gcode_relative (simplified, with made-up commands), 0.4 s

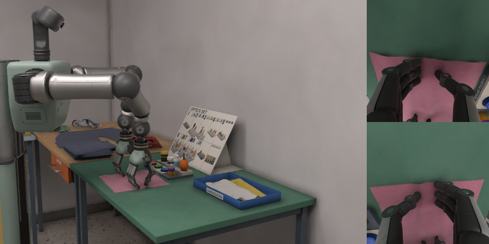R 448 -48 18, -1 0 -100, -91 -42 1, 26, tips 0 -23 145, 23 21 146, 0 21 146, -23 21 146. L 372 128 18, -1 0 -100, 91 42 -1, 27, tips 0 24 145, 23 -22 147, 0 -21 146, -23 -21 147. Base. Camera 546 -1745 566, 5 98 -17, 100 -5 0

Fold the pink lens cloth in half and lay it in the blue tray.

T1 G91 G1 X0.5 Y0.2 Z-0.5 A0.1 B-0.3 C0.0 S22.8
T1 M100 (thumb) 0.0 3.4 0.0
T1 M100 (index) 0.0 -2.5 0.0
T1 M100 (middle) 0.0 -1.6 -0.2
T1 M100 (ring) 0.0 -2.6 -0.2
T2 G91 G1 X0.0 Y0.0 Z-0.4 A0.2 B-0.2 C0.1 S11.5
T2 M100 (thumb) 0.0 -4.4 -0.2
T2 M100 (index) 0.0 4.1 0.1
T2 M100 (middle) 0.0 3.3 -0.1
T2 M100 (ring) 0.0 3.9 0.5
